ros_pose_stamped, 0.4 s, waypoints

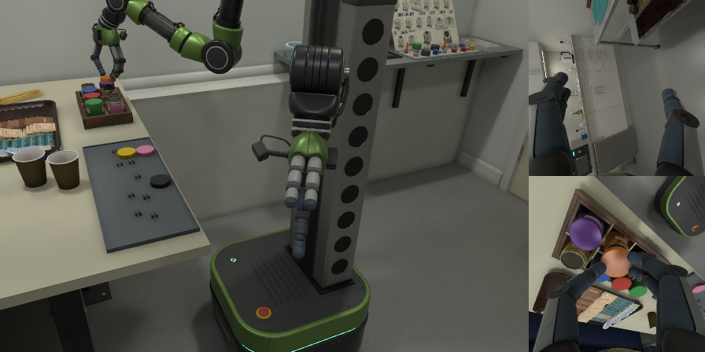R 451 -478 872, 10 14 -99, -68 73 4, 30, tips 0 -24 144, 12 23 147, -12 23 147. L 323 599 952, 48 75 -45, -25 -38 -89, 126, tips 0 75 145, 12 -74 147, -12 -74 147. Base. Camera 573 1020 1306, -36 -79 -50, -91 41 3
right_pose: {position: {x: 0.4507, y: -0.4784, z: 0.8718}, orientation: {x: -0.363, y: 0.928, z: 0.049, w: 0.071}}
right_gripper: {position: 0.0296}
right_thumb: {thumb_x: 0.0000, thumb_y: -0.0236, thumb_z: 0.1444}
right_index: {index_x: 0.0115, index_y: 0.0227, index_z: 0.1466}
right_middle: {middle_x: -0.0115, middle_y: 0.0234, middle_z: 0.1466}
left_pose: {position: {x: 0.3227, y: 0.5988, z: 0.9525}, orientation: {x: -0.818, y: 0.241, z: -0.147, w: 0.501}}
left_gripper: {position: 0.1261}
left_thumb: {thumb_x: 0.0000, thumb_y: 0.0752, thumb_z: 0.1454}
left_index: {index_x: 0.0115, index_y: -0.0741, index_z: 0.1465}
left_middle: {middle_x: -0.0115, middle_y: -0.0741, middle_z: 0.1465}
base: {forward: 0.0000, left: 0.0000, turn_left: 0.000}

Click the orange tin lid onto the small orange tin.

right_pose: {position: {x: 0.4500, y: -0.4782, z: 0.8526}, orientation: {x: -0.363, y: 0.928, z: 0.049, w: 0.071}}
right_gripper: {position: 0.0150}
right_thumb: {thumb_x: 0.0000, thumb_y: -0.0013, thumb_z: 0.1351}
right_index: {index_x: 0.0115, index_y: 0.0041, index_z: 0.1395}
right_middle: {middle_x: -0.0115, middle_y: 0.0033, middle_z: 0.1395}
left_pose: {position: {x: 0.3227, y: 0.5986, z: 0.9526}, orientation: {x: -0.818, y: 0.241, z: -0.147, w: 0.501}}
base: {forward: 0.0000, left: -0.0002, turn_left: 0.000}
